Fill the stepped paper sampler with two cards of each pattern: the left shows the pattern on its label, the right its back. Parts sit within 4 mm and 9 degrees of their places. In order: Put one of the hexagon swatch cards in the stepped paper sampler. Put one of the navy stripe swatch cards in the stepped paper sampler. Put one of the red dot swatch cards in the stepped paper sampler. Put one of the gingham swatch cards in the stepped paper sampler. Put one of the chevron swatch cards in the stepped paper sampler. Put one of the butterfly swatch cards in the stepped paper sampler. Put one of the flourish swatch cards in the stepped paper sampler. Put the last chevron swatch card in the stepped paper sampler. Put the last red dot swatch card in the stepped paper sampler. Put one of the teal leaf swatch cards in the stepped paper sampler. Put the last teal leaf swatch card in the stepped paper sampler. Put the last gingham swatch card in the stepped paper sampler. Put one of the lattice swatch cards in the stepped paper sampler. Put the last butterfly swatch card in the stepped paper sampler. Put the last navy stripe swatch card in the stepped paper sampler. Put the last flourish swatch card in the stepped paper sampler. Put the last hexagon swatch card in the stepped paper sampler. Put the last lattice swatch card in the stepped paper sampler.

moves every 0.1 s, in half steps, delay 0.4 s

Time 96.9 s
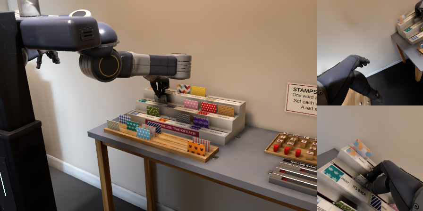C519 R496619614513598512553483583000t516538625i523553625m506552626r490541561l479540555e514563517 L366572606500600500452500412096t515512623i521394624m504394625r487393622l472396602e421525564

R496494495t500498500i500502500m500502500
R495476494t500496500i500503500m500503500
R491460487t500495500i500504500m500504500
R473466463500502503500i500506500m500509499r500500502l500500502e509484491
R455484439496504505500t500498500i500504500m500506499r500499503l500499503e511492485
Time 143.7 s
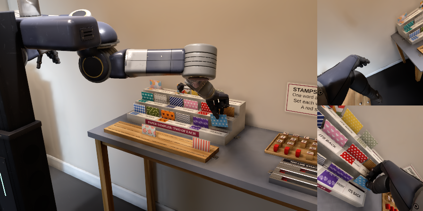C519 R557624548522597504560483578000t515540625i523554626m506555625r490541561l479540555e525547452 L366571606500600500452500412096t515512623i521394624m504394625r487393622l472396602e421525564

R491514491502500499500
R492508496503500500500
R494506502504500505500
R500506503506498508500
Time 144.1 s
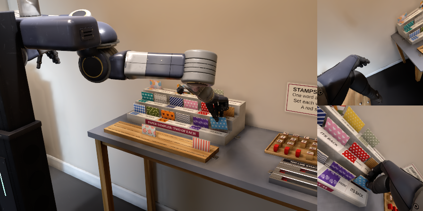C519 R556627547522597506560481578000t515540625i523554626m506555625r490541561l479540555e525551451 L366572606500600500452500412096t515512623i521394624m504394625r487393622l472396602e421525564

R504506499508498511500
R506508495508498511500
R506508495508500511500
R502504496
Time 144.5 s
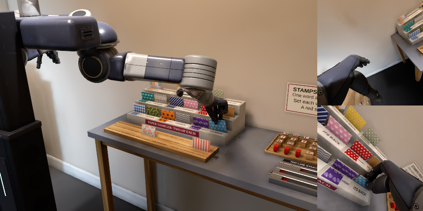C519 R555629547520598508560481578000t515540625i523554626m506555625r490541561l479540555e524554449 L366571606500600500452500412096t515512623i521394624m504394625r487393622l472396602e421525564

R499500498503500500500
hold
hold
hold
